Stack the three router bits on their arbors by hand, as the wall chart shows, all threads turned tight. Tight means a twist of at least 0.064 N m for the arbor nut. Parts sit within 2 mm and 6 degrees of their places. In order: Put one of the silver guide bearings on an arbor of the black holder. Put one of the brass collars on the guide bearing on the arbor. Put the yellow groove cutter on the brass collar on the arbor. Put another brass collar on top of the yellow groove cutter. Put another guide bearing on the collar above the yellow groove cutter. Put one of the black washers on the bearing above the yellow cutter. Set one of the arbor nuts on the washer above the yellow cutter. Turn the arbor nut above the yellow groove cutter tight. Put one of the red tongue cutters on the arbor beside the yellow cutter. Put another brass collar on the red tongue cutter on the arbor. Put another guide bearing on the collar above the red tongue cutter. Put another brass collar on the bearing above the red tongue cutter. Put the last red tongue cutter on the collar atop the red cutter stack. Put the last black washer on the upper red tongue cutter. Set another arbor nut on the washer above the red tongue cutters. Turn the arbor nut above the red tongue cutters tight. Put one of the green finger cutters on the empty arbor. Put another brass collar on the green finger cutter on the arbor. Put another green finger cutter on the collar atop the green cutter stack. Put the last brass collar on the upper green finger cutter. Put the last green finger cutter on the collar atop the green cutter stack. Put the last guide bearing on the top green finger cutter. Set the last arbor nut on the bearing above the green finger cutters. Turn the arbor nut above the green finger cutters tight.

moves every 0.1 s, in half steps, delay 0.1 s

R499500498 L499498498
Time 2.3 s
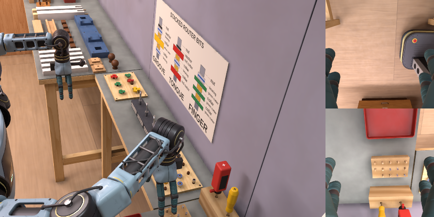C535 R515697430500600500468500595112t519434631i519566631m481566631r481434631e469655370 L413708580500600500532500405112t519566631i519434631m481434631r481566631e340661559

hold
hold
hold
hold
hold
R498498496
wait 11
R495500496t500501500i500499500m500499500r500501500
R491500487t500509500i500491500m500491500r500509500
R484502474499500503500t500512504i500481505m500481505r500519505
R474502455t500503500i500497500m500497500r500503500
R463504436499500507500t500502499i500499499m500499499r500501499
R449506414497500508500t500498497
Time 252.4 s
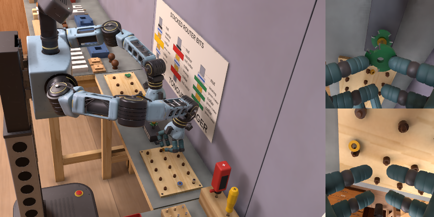C535 R525747535470594487560508421014t519485609i519515609m481515608r481486608e489670492 L513731572509599486584500555020t519517609i519481610m481491605r481509605e457667636

hold
hold
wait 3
R497498504 L497498504
hold
hold
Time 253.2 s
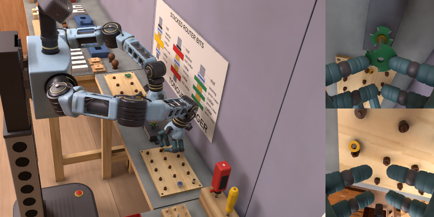C535 R525747535470594487561508421014t519485609i519515609m481515608r481486608e489670492 L514732571510598485583500555020t519517609i519481610m481491605r481509605e457668636

R496498502
hold
hold
L497504504499500507500
L499510503499502512500
L496514502499510512500
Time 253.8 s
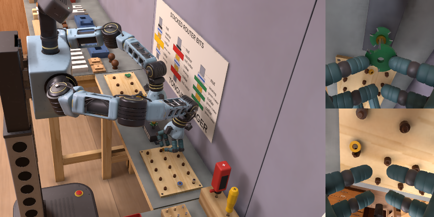C535 R525747535470594487561508421014t519485609i519515609m481515608r481486608e489670492 L514733572507599485583503555020t519517609i519481610m481491605r481509605e457669635

L496516500500520504500
L494512501500526500500
L494510501500526500500
L494506501500518500500
hold
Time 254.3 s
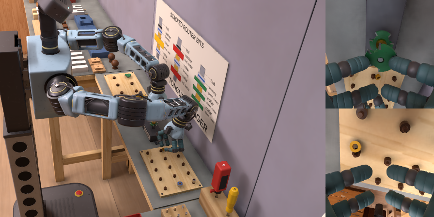C535 R525747535470594487561508421014t519485609i519515609m481515608r481486608e489670492 L513735572502599484591505541020t519517609i519481610m481491605r481509605e458672633

hold
hold
L494502501500516500500
L491506500500534500500
L488510499500556500500t500495498i500511492
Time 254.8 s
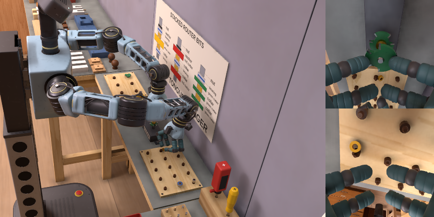C535 R525747535470594487561508421014t519485609i519515609m481514608r481486608e489670492 L513736571500599484594505533020t519517609i519481610m481491605r481509605e458673633

L486512498500568500500
L485512501500570500500
L487512502499562498500
L492508502499542498500
hold
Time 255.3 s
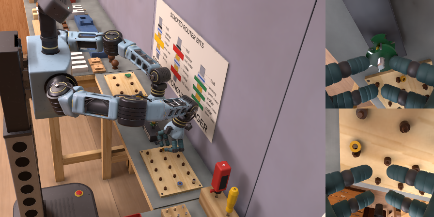C535 R525747535470594487561508421014t519485609i519515609m481515608r481486608e489670492 L510739571494599485599504488020t519518610i519481609m481491605r481509605e458676632

hold
L498500501
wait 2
L496508502500504500500
L496518502500510500500
L496522502500516500500
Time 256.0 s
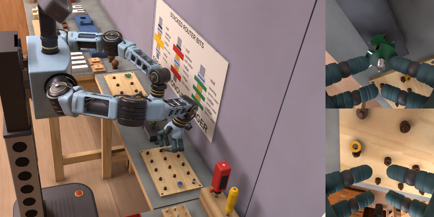C535 R525747535470594487561508421014t519485609i519515609m481515608r481486608e489670492 L510740571493599486599504484020t519518610i519481609m481491605r481509605e458677631

L496520502500516500500
L496512502500512500500
hold
hold
hold
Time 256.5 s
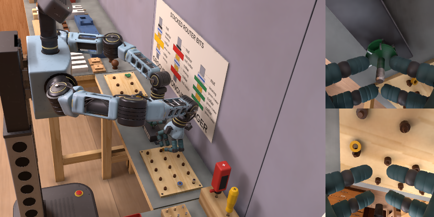C535 R525747535470594487561508421014t519485609i519515609m481515608r481486608e489670492 L510743571492599487597504475020t519518610i519481609m481491605r481509605e458678630

R493496513 Lt500495497i500508495
R490496523 L498498501t500498499i500503499
R484506540 Lt500501500i500499500m500499500r500501500
R480518549 L498492501t500504500i500497500m500497500r500503500
R480526544 L496482502t500506500i500495500m500494500r500506500
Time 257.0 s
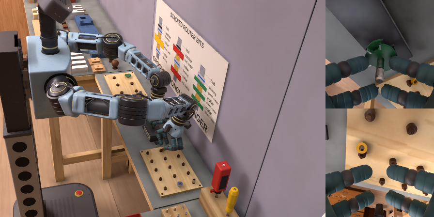C535 R523748539470594486561508421014t519485609i519515609m481514608r481486608e490670495 L510743571492599487597504475021t519518609i519480609m481490605r481510605e458678630

R485526532 L496466502t500506500i500495500m500489502r500511502
R490520516 L495448503t500503500i500498500m500489503r500511503
L496436505
R496502502 L492440520m500495502r500505502
L486456539502500499500
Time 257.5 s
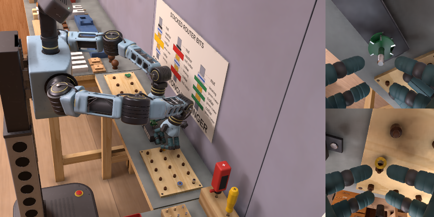C535 R521752544470594487561508421014t519485609i519515609m481515608r481486608e491672497 L510733572492599487597504475031t519524610i519476609m481478608r481522608e458673632

L478476566502498499500
L470490590504498498500m500499501r500501501
L462498614
L456502633504498500500e461480621
L452504646504496500500
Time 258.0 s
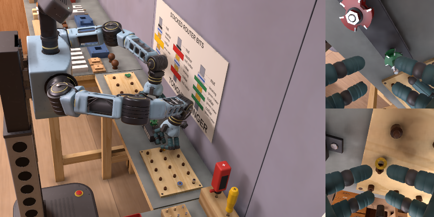C535 R521752545470594487561508421014t519485609i519515609m481515608r481486608e491672497 L505730588494599488597503476031t519524610i519476609m481477609r481523609e454669653

L450504652506496499500
L450506652506496499500
L450506652506498499500
L450510652506498499500
L450514652506498499500
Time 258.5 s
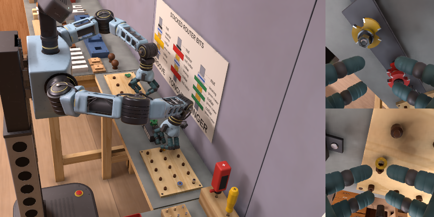C535 R521752545470594487561508421014t519485609i519515609m481515608r481486608e491672497 L495731620496600491598502479031t519524610i519476609m481477609r481523609e438667678

L452522651506496499500
L453532648
L453540648506496499500e410518557
L452544646506498499500
L452544646506498499500
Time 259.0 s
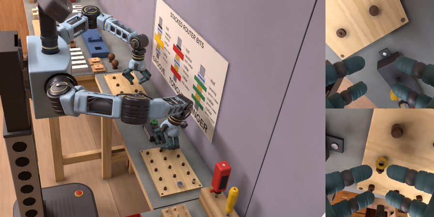C535 R521752545470594487561508421014t519485609i519515609m481515608r481486608e491672497 L485737652498600494598501481031t519524610i519476609m481477609r481523609e418671693

L453544645506498499500
L453542641506496499500
L455540636508496498500
L460536619
L466534601506498499500
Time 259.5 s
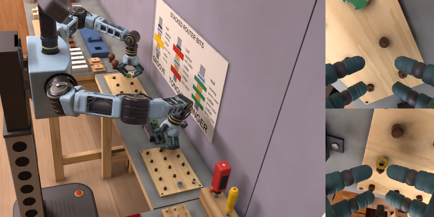C535 R521752545470594486561508421014t519485609i519515609m481515608r481486608e491672497 L476746682500600498599500483031t519524610i519476609m481477609r481523609e401677699

L475534574e475506504
L484532548
L490522525
hold
hold
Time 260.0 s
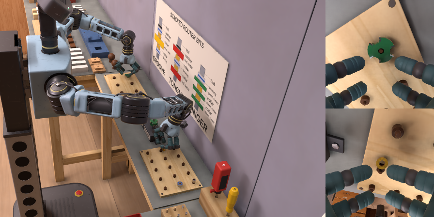C535 R521752545470594486561508421014t519485609i519515609m481515608r481486608e491672497 L472752695500600499599500484031t519524610i519476609m481477609r481523609e398678699

hold
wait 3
R498500496 L500498496
hold
hold
hold
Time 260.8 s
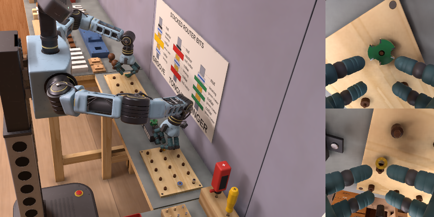C535 R521752545470594486561508421014t519485609i519515609m481515608r481486608e491672497 L472752695500600500599500484031t519524610i519476609m481477609r481523609e398678699

hold
R495510496
R494518492
R491524491
R492522493
hold
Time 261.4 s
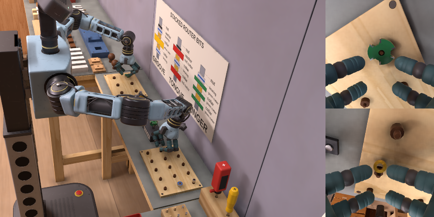C535 R520756544470594486561508421014t519485609i519515609m481515608r481486608e491673496 L472752695500600500599500484031t519524610i519476609m481477609r481523609e398678699

hold
hold
R499500498
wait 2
Rt500505500i500495500m500496500r500504500
hold
Rt500505500i500495500m500496500r500504500
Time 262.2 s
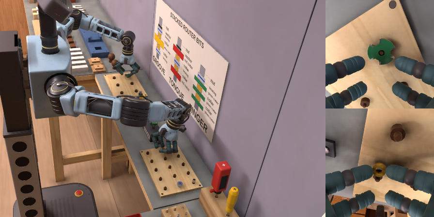C535 R520756543470594486561508421008t519488609i519512609m481512608r481488608e491674496 L472752695500600500599500484031t519524610i519476609m481477609r481523609e398678699

Rt500499500i500501500m500496500r500504500
Rt500499500i500501500m500496501r500504501
Rm500496501r500504501
Rm500496500r500505500
Rt500501499i500498499m500499499r500501499
